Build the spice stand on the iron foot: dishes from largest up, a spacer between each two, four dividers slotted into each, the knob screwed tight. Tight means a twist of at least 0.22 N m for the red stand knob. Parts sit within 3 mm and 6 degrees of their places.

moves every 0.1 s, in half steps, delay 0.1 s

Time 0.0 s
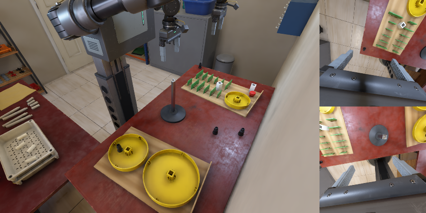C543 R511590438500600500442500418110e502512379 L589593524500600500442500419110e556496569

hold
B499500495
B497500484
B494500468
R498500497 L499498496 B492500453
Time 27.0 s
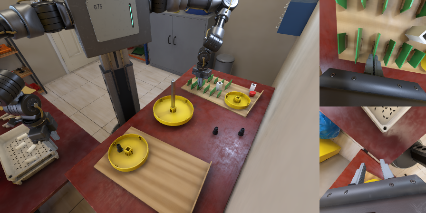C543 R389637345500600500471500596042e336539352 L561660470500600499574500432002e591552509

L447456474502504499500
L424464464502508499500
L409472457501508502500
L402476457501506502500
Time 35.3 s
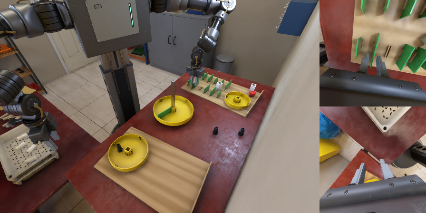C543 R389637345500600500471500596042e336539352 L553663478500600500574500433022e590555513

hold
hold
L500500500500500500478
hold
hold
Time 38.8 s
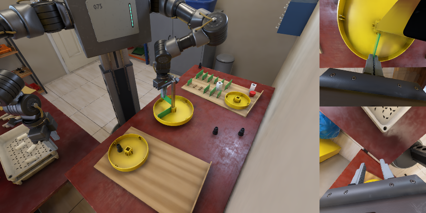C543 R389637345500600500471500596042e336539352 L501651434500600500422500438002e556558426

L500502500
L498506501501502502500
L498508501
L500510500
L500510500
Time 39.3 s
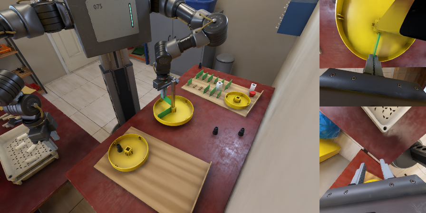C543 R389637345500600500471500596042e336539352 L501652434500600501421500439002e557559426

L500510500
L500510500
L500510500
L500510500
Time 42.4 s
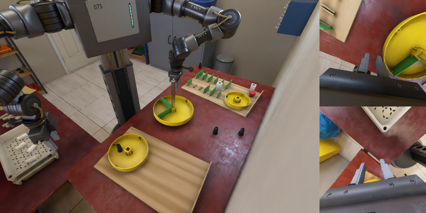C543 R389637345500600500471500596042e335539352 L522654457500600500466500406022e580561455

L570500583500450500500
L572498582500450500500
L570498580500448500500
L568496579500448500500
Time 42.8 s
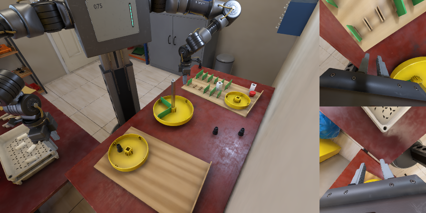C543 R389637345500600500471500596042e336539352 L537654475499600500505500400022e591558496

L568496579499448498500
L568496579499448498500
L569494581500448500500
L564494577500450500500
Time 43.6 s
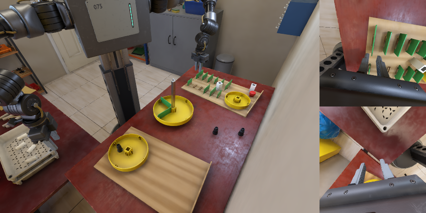C543 R388637345500600500471500596042e335539352 L564652508499600500570500429022e575541553

L507506507
L504502502500498500500
L500500500
hold
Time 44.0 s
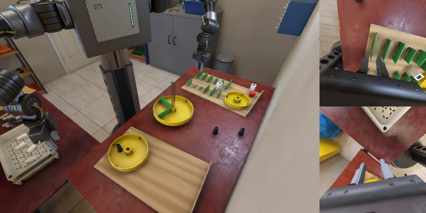C543 R389637345500600500471500596042e336539352 L566654510500600500574500433022e574541554

hold
hold
L497510500
L496522501
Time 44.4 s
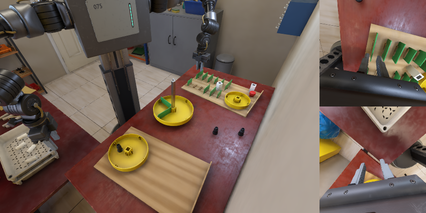C543 R389637345500600500471500596042e336539352 L566654510500600500574500433022e574541554

L497534500
L499540498
L498536501
L500522500
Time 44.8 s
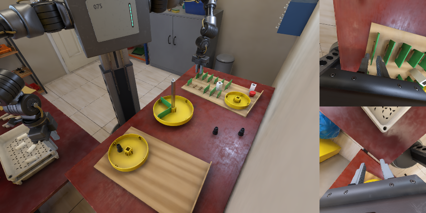C543 R389637345500600500471500596042e336539352 L566661510500600500574500433022e577543549

L500510500
hold
L498500501
L500500500500500500478
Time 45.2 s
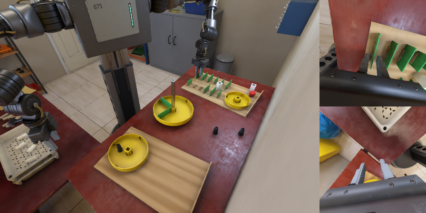C543 R389637345500600500471500596042e336539352 L566664510500600500574500433022e579544547

L500500500
hold
hold
hold
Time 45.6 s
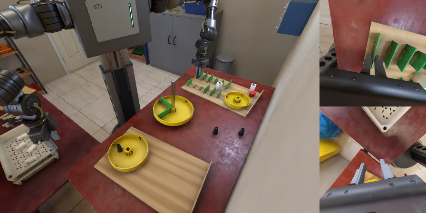C543 R389637345500600500471500596042e336539352 L566664510500600500574500433004e579544547

hold
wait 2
L500486500
L499472498
L496464491499496498500
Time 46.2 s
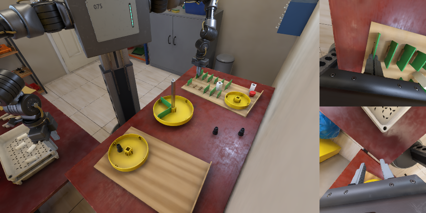C543 R389637345500600500471500596042e336539352 L566663510500600500574500433002e578544548

L491462477500492500500
L482472449500482500500
L475486422500472500500
L471492405501468502500
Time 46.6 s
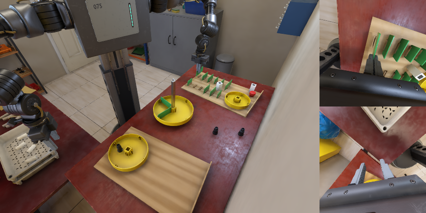C543 R388637345500600500471500596042e336539352 L563655504500600499579499439002e578543548

L468494397501464502500
L468492397500462500500
R500500500 L467490400500462500500
L467488400500462500500
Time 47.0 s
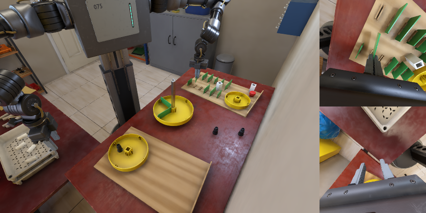C543 R389637345500600500471500596042e336539352 L557654483500600500592500461002e588550525

R498500501 L468488395500462500500
L469488396500462500500
L468488397500462500500
R500500500 L468488397500462500500e486496372
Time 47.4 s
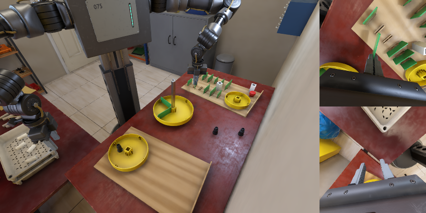C543 R389637345500600500471500596042e335539352 L551651461500600500599500489002e591554497

L469488399500462500500e479490379
L469488396500460500500e473490388
L468490397500460500500
L466492399500462500500
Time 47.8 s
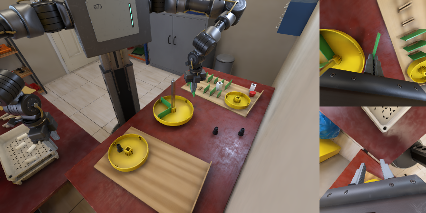C543 R389637345500600500471500596042e336539352 L544649438500600500598500518002e587552470

L463494401500462500500
L458498405500462500500
L451502409497464500500
L452506424497470500500
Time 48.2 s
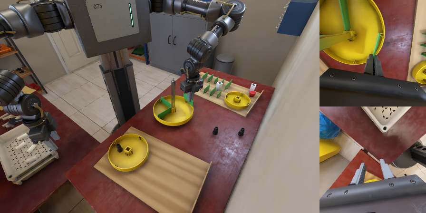C543 R389637345500600500471500596042e336539352 L536648416500600501589500545002e578553450

L457510440500476500500
L471514464500484500500
L484514482497492500500
L493508493497496500500
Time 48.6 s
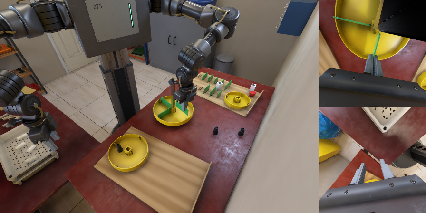C543 R388637345500600500471500596042e336539352 L527650403500600501579499561002e569556438

hold
hold
hold
hold
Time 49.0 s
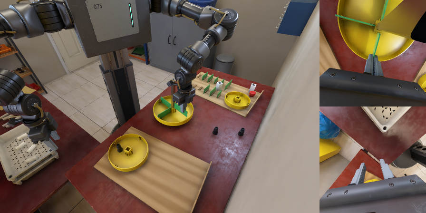C543 R389637345500600500471500596042e336539352 L526651402501600500578500563002e568557437

L503502500
L504504502
L502508503
L501510502
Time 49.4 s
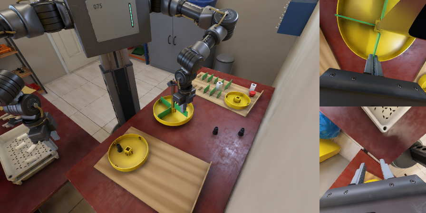C543 R389637345500600500471500596042e336539352 L526651402500600500578500563002e568557437

L500510500
L500510500
L500510500
L500510500e499500498
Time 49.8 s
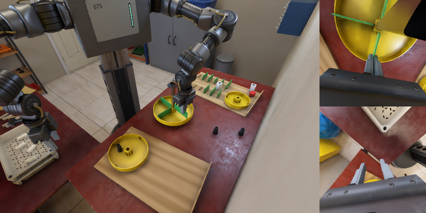C543 R388637345500600500471500596042e336539352 L527654402500600500578500563002e568559437

L500510500
L500510500
L500510500
L500510500
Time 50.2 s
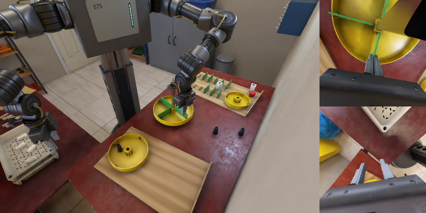C543 R388637345500600500471500596042e336539352 L526656402500600500578500563002e567560437

L500510500
L500510500
L500508500
L500508500
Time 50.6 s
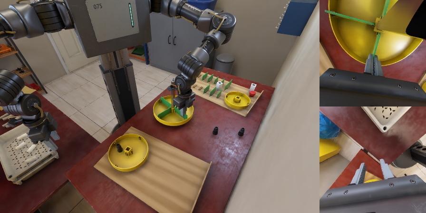C543 R389637345500600500471500596042e336539352 L526658402501600500578500563002e567561437

L500506500501498502514
hold
L501500502500500500500
hold
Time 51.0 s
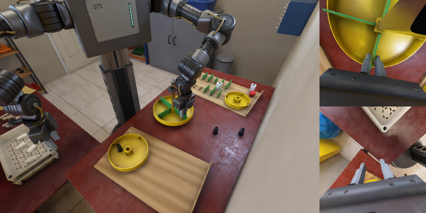C543 R389637345500600500471500596042e336539352 L526659402500600500578500563016e567562437

hold
hold
L500486500
L500470500
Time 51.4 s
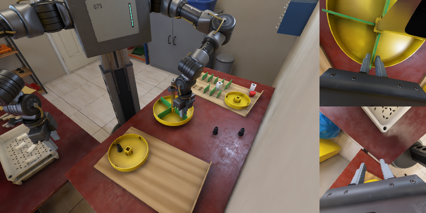C543 R389637345500600500471500596042e336539352 L526659402500600500578500563016e567562437

L506462505500496500500
L516462515500490500506
L539472533500480500500
L559490551500468500500
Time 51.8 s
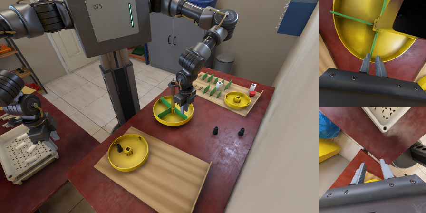C543 R388637345500600500471500596042e336539352 L528652403500600500575500566016e570557439

L574498565500460500500
L580500570501456502500e555490589
L582500572500454500500
L580498570500454500500
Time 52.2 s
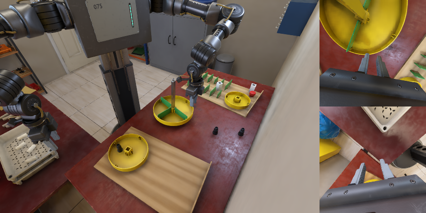C543 R389637345500600500471500596042e335539352 L543651417500600500554500584022e581556456

L582496572500454500500
L582496572500454500500
L583498573500452500500
L583498573500452500500e517482599
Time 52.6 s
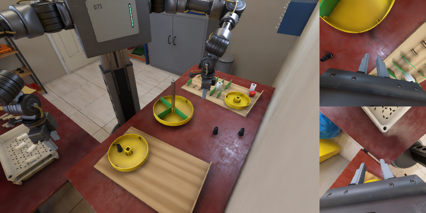C543 R388637345500600500471500596042e335539352 L561650432500600500522500598022e589554478

L582498569500454500500
L583496571500454500500
L582498572500454500500
L582498572500454500500
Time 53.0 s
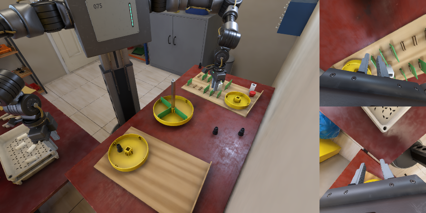C543 R389637345500600500471500596042e336539352 L579649448500600500486500599022e592550499

L582500572500454500500
L583502571500454500500
L583506571502454499500
L578508567502456499500
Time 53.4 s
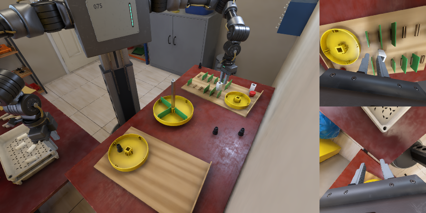C543 R389637345500600500471500596042e336539352 L597649464500600500452500588022e590549515

L567510558500464500500
L555512549500470500500
L535514531500480500500
L520514518502488499500
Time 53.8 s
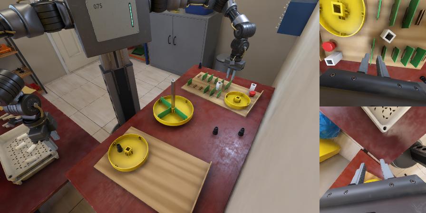C543 R389637345500600500471500596042e336539352 L611652477499600500430500571022e589548522

L507508507
hold
L500500500
hold
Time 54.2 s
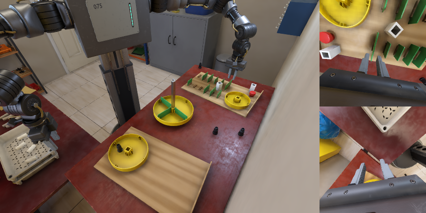C543 R389637345500600500471500596042e336539352 L614654479500600501426499567022e589549522

hold
L500510500
L498522501497500500500
L498536501
L498542501e505512479
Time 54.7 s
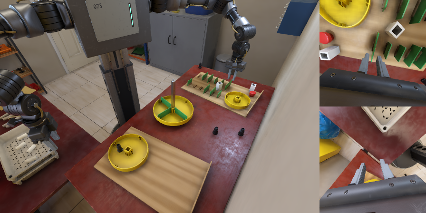C543 R389637345500600500471500596042e336539352 L614656479500600500426500567022e589550521

L499536498
L500522497500500500500
L498510501
hold
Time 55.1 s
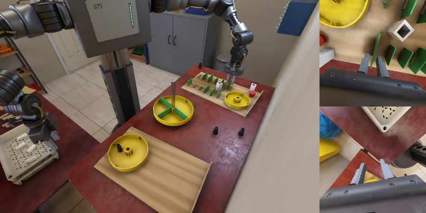C543 R389637345500600500471500596042e336539352 L614664479500600500426500567022e589552518

hold
L500500500500500500478
hold
hold
